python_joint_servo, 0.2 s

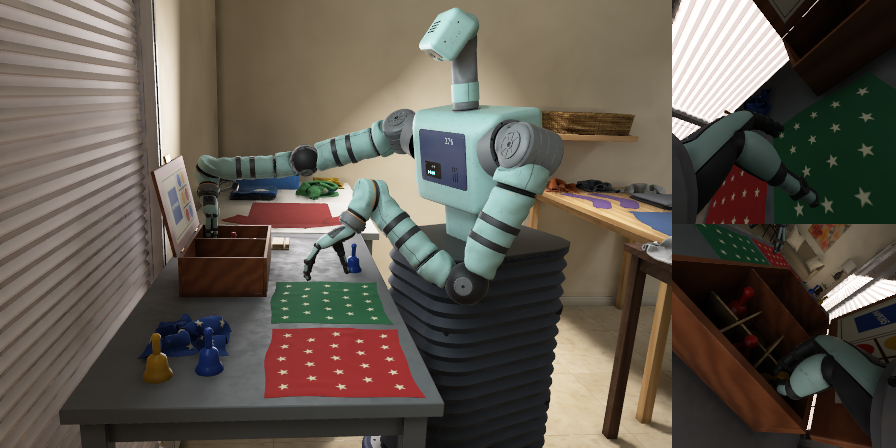R joints 59 49 -21 32 124 -107 -58, 581 -421 75, -1 0 -100, 26 96 0, 5, tips 12 29 105, 18 47 104, 3 47 102. L joints 27 -1 -41 118 31 -133 90, 405 -2 80, 0 0 -100, -100 0 0, 81, tips 13 10 103, 18 -89 104, 3 -89 105. Torso joints 216. Base. Camera 874 1062 478, -40 -88 -24, -91 41 3
right.servo_j([1.033, 0.863, -0.363, 0.561, 2.163, -1.866, -1.019])
right.gripper.move(0.005)
right.move_thumb(0.012, 0.029, 0.105)
right.move_index(0.018, 0.047, 0.104)
right.move_middle(0.003, 0.047, 0.102)
left.servo_j([0.463, -0.018, -0.708, 2.059, 0.538, -2.315, 1.565])
left.gripper.move(0.081)
left.move_thumb(0.013, 0.010, 0.103)
left.move_index(0.018, -0.089, 0.104)
left.move_middle(0.003, -0.089, 0.105)
torso.move(0.216)
base.move(0.000, 0.000, 0.000)

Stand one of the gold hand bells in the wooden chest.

right.servo_j([1.018, 0.870, -0.362, 0.594, 2.160, -1.855, -1.009])
right.gripper.move(0.007)
right.move_index(0.018, 0.049, 0.104)
right.move_middle(0.003, 0.049, 0.102)
left.servo_j([0.462, -0.018, -0.707, 2.060, 0.539, -2.316, 1.565])
